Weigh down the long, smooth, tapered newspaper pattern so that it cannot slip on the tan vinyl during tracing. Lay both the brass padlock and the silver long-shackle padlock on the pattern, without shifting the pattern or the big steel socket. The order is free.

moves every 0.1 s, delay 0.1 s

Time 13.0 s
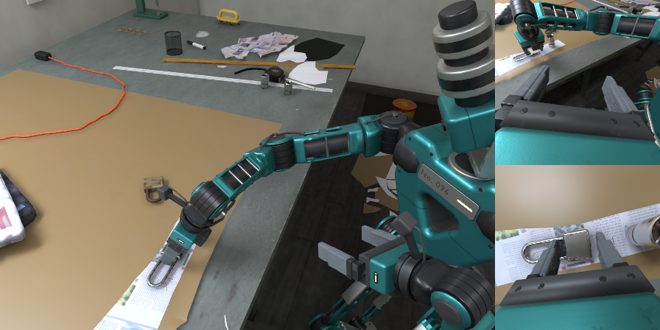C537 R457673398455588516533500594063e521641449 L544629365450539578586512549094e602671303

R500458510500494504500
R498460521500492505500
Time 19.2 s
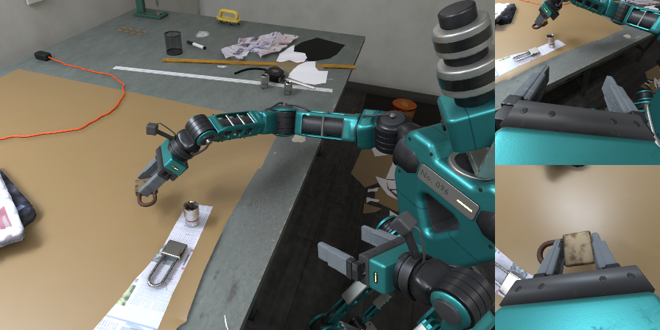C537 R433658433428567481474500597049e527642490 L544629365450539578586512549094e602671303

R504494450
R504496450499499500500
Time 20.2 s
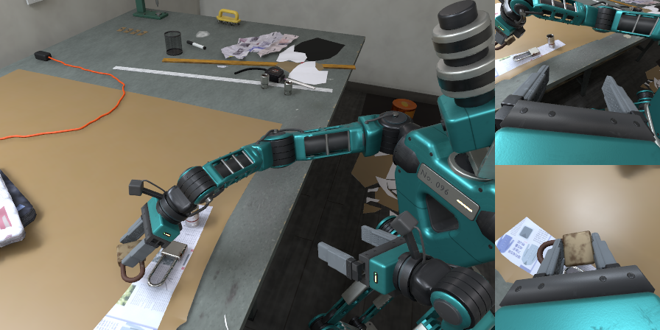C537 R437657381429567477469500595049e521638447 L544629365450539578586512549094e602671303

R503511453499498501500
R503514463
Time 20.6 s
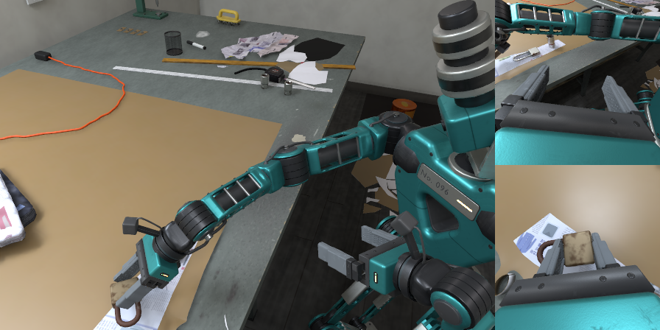C537 R439663358430567475466500594049e527635426 L544629365450539578586512549094e602671303

R500503496
hold
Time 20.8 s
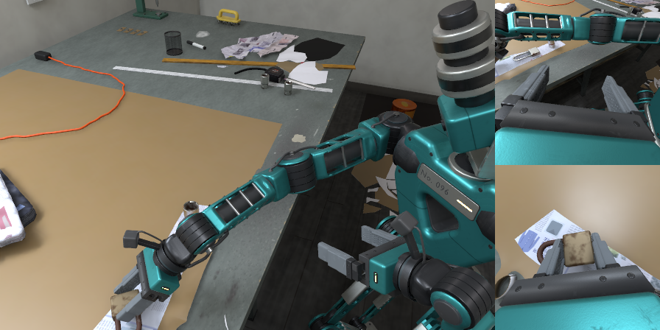C537 R439666355430567475466500594049e529635421 L544629365450539578586512549094e602671303

hold
hold
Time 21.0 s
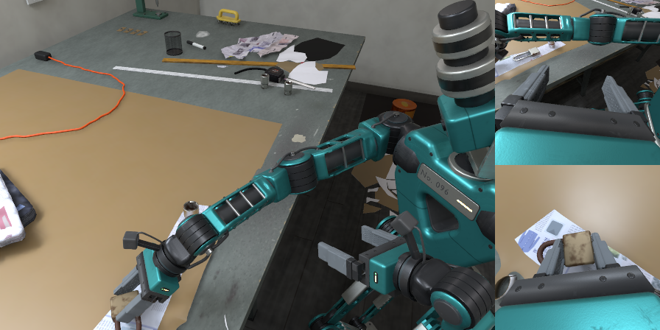C537 R439666355430566475466500594049e530635421 L544629365450539578586512549094e602671303

hold
hold
R499499500
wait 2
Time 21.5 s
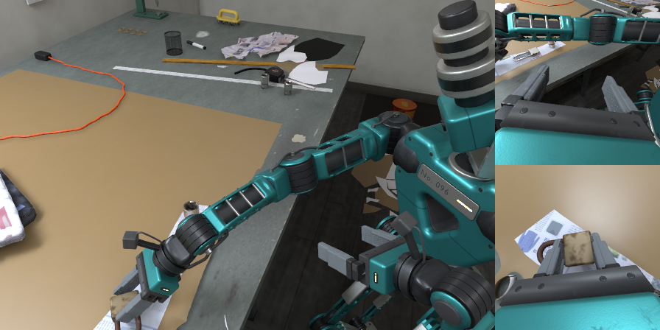C537 R439666355430566475466500594049e530635421 L544629365450539578586512549094e602671303

hold
R502507500500499500500
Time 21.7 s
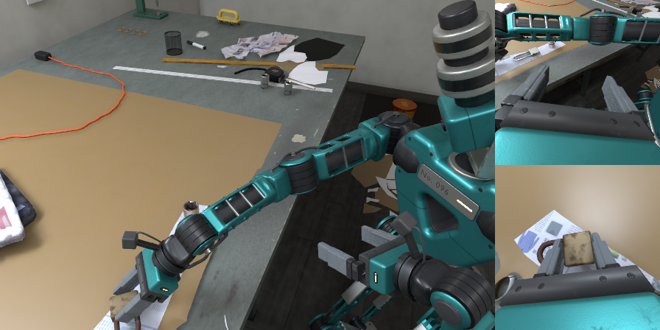C537 R439666355430566475466500594049e530635420 L544629365450539578586512549094e602671303

R502516499500498500500
R501517500
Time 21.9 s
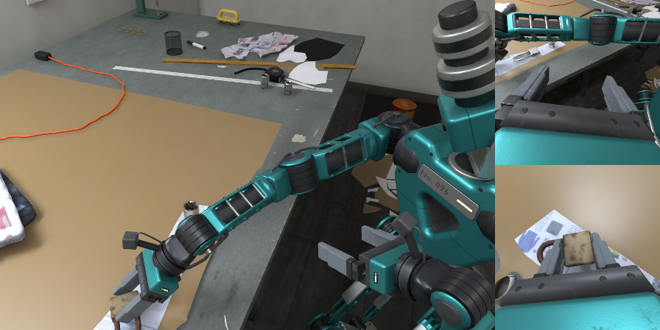C537 R439667355430566474465500594049e530635421 L544629365450539578586512549094e602671303

R501512500
R500507500
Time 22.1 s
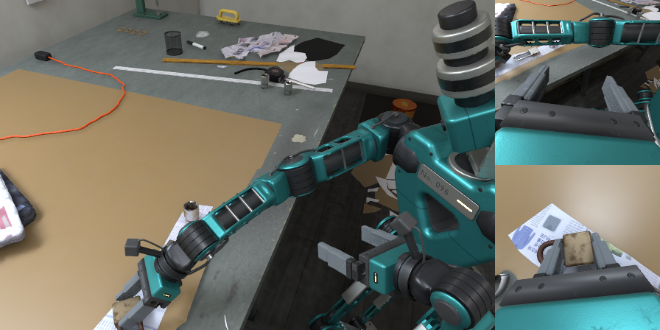C537 R439671355430567474465500593049e529638422 L544629365450539578586512549094e602671303

R500504500
R501501499
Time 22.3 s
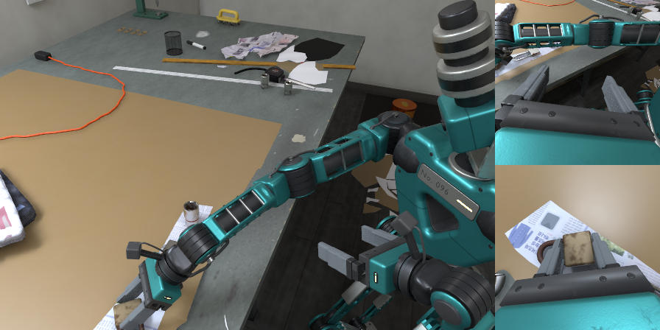C537 R439674355430567473465500593049e530639422 L544629365450539578586512549094e602671303

hold
hold
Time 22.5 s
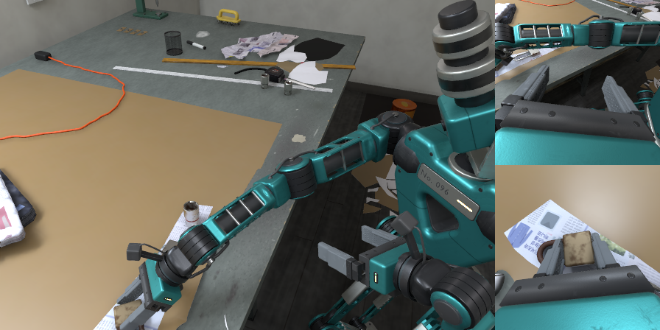C537 R439674355430566473464500593049e530639422 L544629365450539578586512549094e602671303

R500500500500500500518
hold
hold
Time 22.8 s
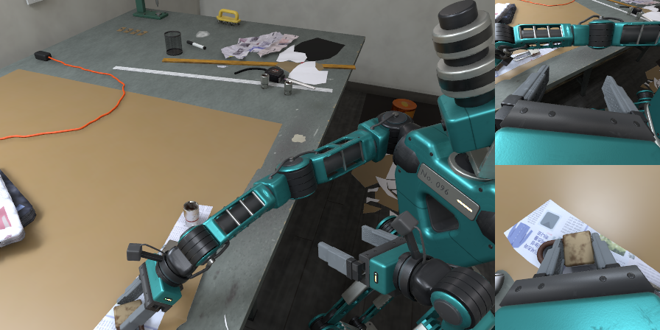C537 R439674355430566474464500593049e530639421 L544629365450539578586512549094e602671303

hold
hold
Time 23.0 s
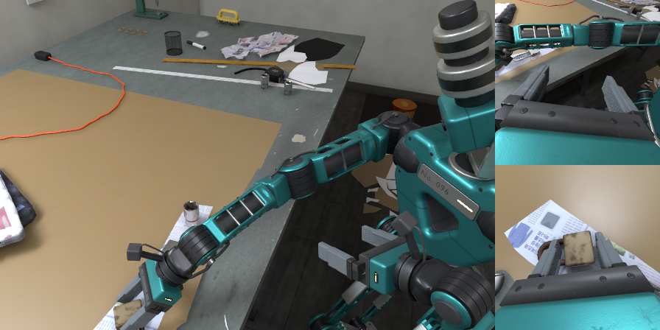C537 R439674355430566473464500593065e530639421 L544629365450539578586512549094e602671303

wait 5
R500501500
hold
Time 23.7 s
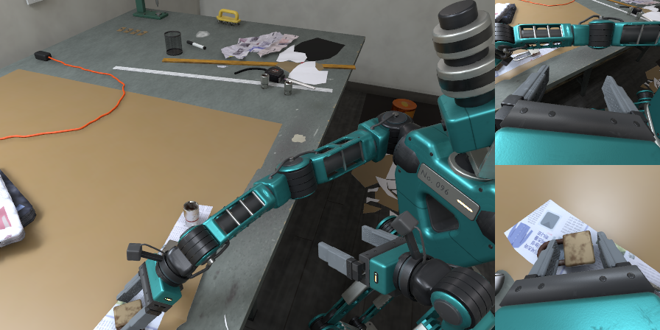C537 R439674355430566473464500593067e530639421 L544629365450539578586512549094e602671303

hold
hold
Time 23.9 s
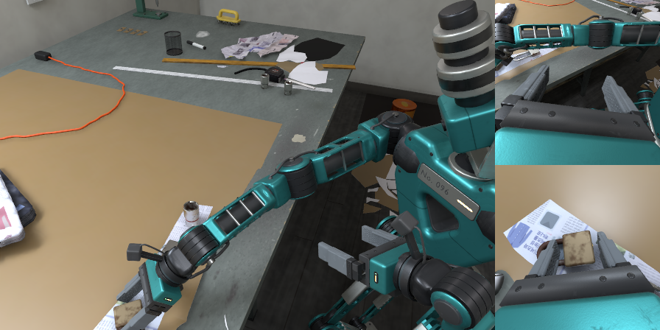C537 R439674355430566473464500593067e530639421 L544629365450539578586512549094e602671303

R504489501
R507476503
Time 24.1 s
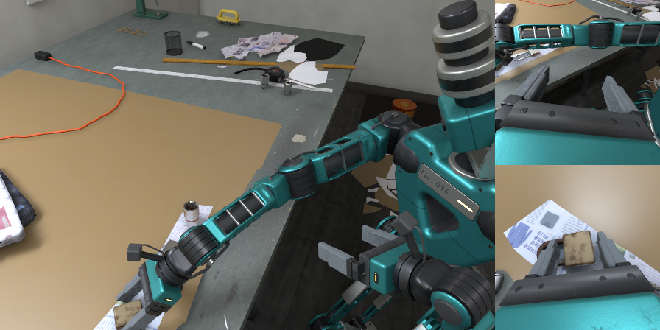C537 R439674355430566473464500593067e530639421 L544629365450539578586512549094e602671303

R508465505
R509460505
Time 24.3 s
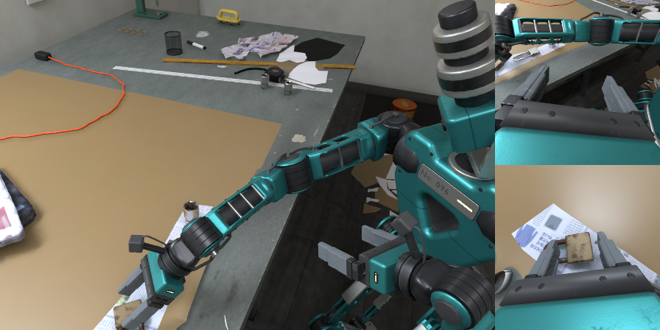C537 R441667356430566473464500593067e528638425 L544629365450539578586512549094e602671303

R512458508
R517460512
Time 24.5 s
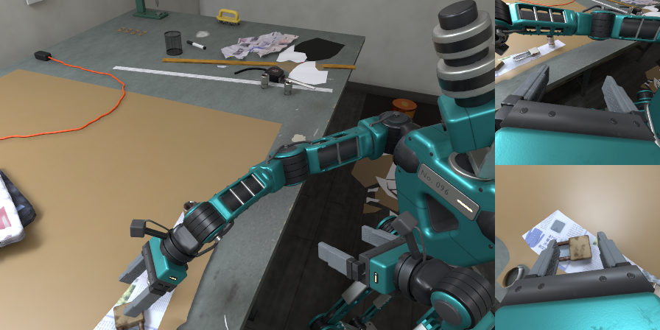C537 R443660356430566473464500593067e526635429 L544629365450539578586512549094e602671303

R522464516
R525469518
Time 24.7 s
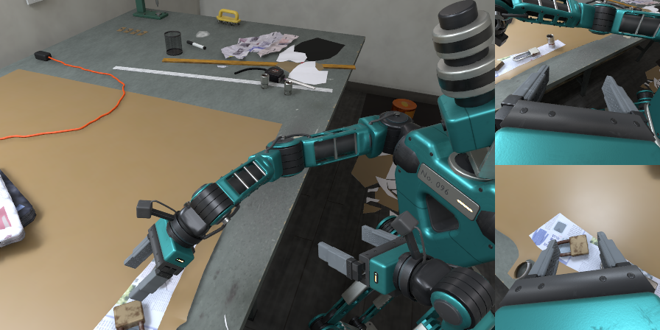C537 R448649360430566473464500593067e524633434 L544629365450539578586512549094e602671303

R525478518
R522487515
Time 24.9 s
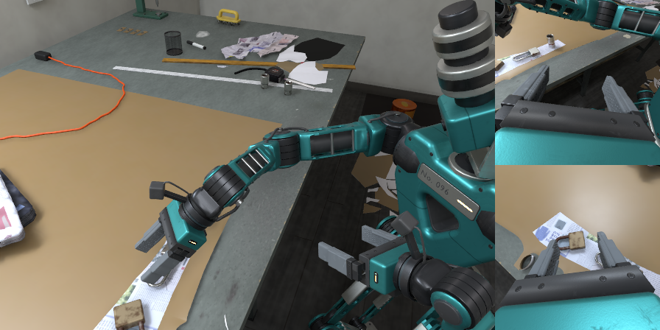C537 R452644363430566473464500593067e522632440 L544629365450539578586512549094e602671303

R512495509
hold
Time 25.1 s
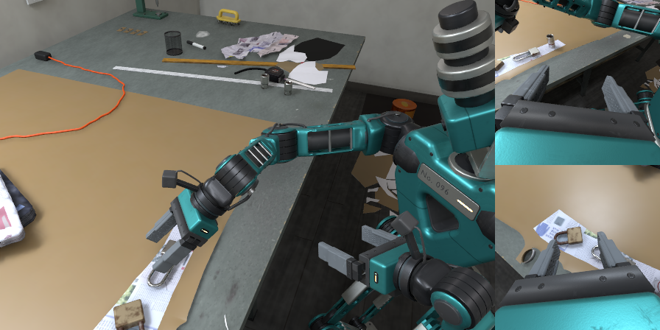C537 R458640367430566473464500593067e521631445 L544629365450539578586512549094e602671303

R500501500
hold
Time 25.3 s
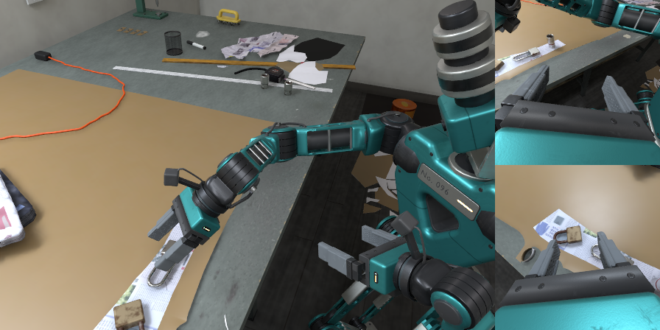C537 R458640367430566473464500593067e521631446 L544629365450539578586512549094e602671303

hold
hold
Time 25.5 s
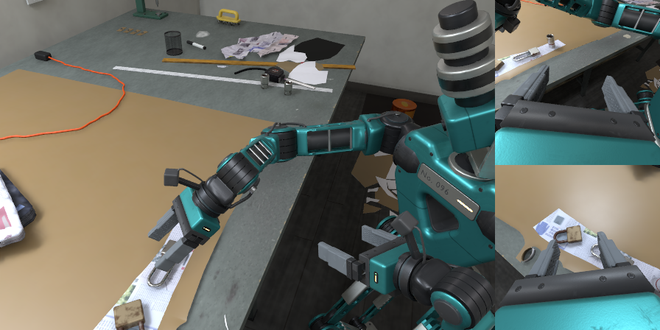C537 R458640367430566473464500593067e521631446 L544629365450539578586512549094e602671303

hold
hold
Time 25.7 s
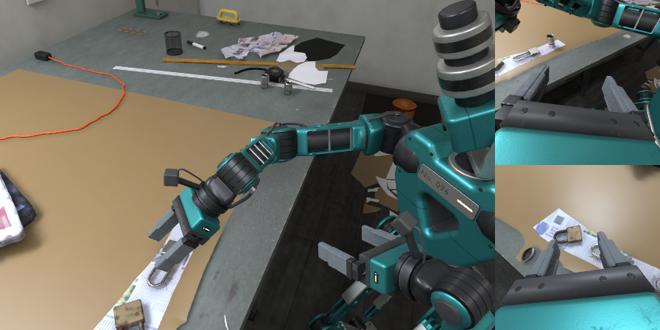C537 R458640367430566473464500593067e521631446 L544629365450539578586512549094e602671303

hold
hold
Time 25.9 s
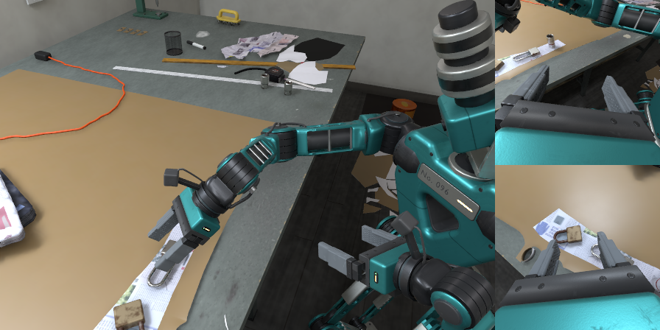C537 R458640367430566473464500593067e521631446 L544629365450539578586512549094e602671303

done
